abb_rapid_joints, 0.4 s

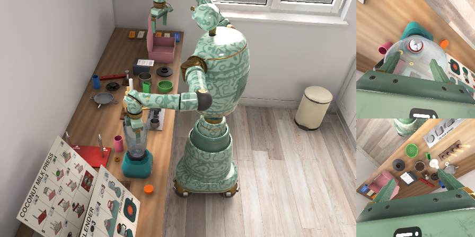R joints 141 9 -97 80 -89 121 -150, 411 1 452, 0 0 -100, 0 100 0, 110. L joints 83 131 -76 104 134 -107 55, 150 648 238, 1 1 -100, -72 69 0, 79. Torso joints 312. Base. Camera -495 1496 1285, 34 -67 -66, -88 -48 4
T_ROB_R: MoveAbsJ [141.3,8.9,-96.6,80.3,-89.4,120.6,-149.5], vmax, fine, tool0;
T_ROB_R: g_MoveTo 110.0;
T_ROB_L: MoveAbsJ [82.6,130.6,-76.4,104.2,133.9,-106.9,55.0], vmax, fine, tool0;
T_ROB_L: g_MoveTo 78.6;
Set_torso [311.5];
Set_base [0.0,0.0,0.0];

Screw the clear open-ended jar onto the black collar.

T_ROB_R: MoveAbsJ [141.4,8.8,-96.6,80.3,-89.4,120.7,-149.5], vmax, fine, tool0;
T_ROB_L: MoveAbsJ [91.4,129.1,-78.8,104.1,133.9,-116.3,9.3], vmax, fine, tool0;
T_ROB_L: g_MoveTo 81.6;
